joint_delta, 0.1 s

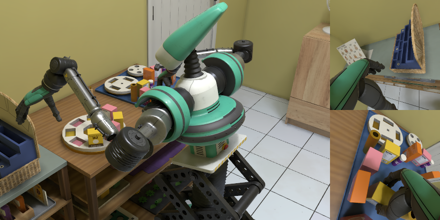R joints 108 86 -99 136 63 -78 72, 421 -282 837, -20 7 -98, 93 -30 -21, 39, tips 15 20 124, 23 75 125, 6 75 125, -10 40 62, -21 40 56. L joints 81 117 -35 120 91 -89 45, 360 490 1087, -1 0 -100, -81 -59 1, 96, tips 15 12 123, 21 -106 124, 4 -106 125, -13 -107 122, -28 -104 102. Torso joints 163. Base. Camera -585 1079 1753, 51 -69 -52, -80 -60 2

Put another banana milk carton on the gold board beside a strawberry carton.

R525502534502546464483485t501516497i499490498m500491498r500500498l501500499 L501501499500500501499500 B500500500
